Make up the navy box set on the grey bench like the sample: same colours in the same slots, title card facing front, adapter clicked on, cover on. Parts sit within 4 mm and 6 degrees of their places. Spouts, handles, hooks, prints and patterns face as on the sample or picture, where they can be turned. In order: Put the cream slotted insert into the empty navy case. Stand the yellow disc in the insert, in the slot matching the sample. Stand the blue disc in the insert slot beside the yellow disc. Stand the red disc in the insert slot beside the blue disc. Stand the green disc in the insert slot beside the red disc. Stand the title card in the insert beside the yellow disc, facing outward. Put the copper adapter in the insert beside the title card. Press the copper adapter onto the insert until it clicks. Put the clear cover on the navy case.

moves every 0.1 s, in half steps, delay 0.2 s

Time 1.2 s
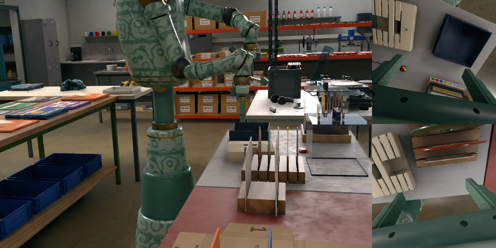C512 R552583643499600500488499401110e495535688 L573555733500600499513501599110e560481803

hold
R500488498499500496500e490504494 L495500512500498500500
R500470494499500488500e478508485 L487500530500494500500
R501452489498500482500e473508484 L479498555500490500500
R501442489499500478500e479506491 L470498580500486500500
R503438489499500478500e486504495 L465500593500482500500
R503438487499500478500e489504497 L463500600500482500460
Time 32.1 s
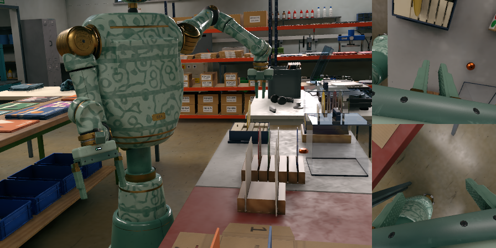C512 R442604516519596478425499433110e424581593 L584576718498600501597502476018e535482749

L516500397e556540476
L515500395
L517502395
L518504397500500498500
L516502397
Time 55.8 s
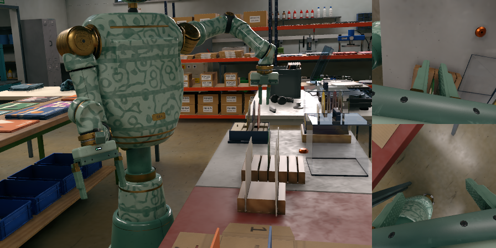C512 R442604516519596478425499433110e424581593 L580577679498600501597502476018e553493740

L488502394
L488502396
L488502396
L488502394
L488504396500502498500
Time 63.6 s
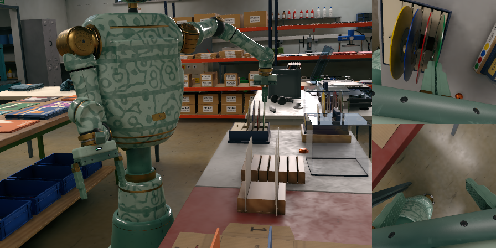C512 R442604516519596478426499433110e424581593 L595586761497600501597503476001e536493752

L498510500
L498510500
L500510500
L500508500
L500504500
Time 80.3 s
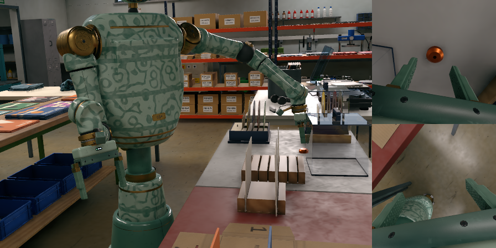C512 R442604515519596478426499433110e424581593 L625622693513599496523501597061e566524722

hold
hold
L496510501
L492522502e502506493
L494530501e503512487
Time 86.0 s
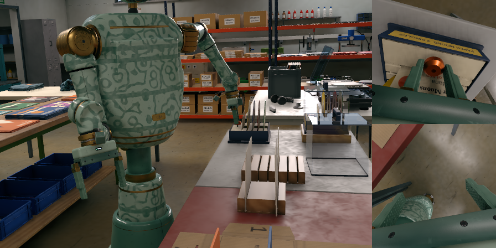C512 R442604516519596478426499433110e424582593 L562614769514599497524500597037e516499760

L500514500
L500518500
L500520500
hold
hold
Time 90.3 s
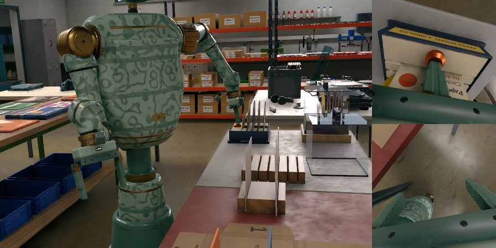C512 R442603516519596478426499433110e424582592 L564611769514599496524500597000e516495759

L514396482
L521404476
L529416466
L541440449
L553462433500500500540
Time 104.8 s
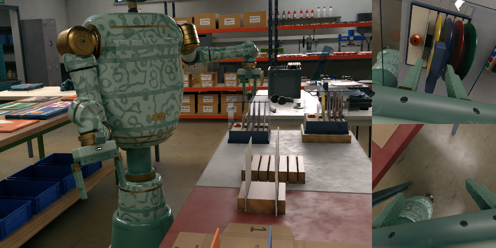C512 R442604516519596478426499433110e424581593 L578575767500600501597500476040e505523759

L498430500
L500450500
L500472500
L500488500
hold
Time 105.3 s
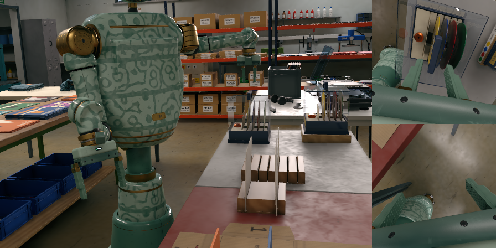C512 R442604516519596478425499433110e424581593 L577560766500600501597500476040e505514761

hold
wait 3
L500502502
hold
hold
hold
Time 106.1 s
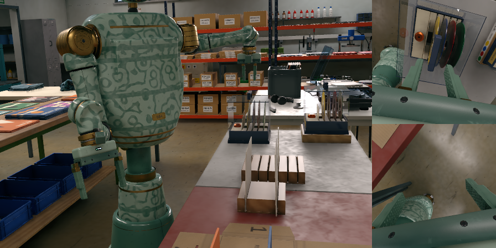C512 R442604516519596478426499433110e424581593 L578559767500600501597500476040e506513761

hold
hold
hold
hold
hold
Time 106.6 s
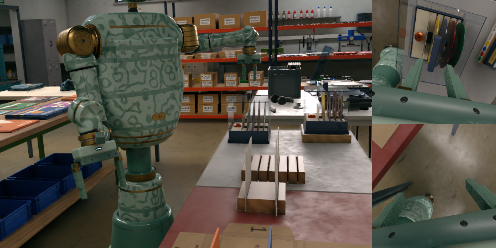C512 R442604516519596478426499433110e424581593 L578559767500600501597500476040e506513761

hold
hold
hold
hold
hold
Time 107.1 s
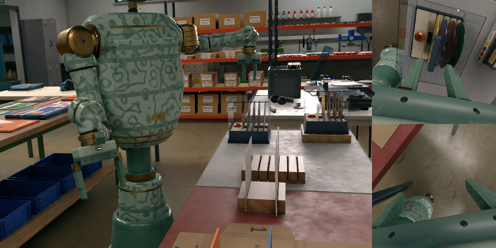C512 R442604516519596478426499433110e424581593 L578559767500600501597500476040e506513761

done
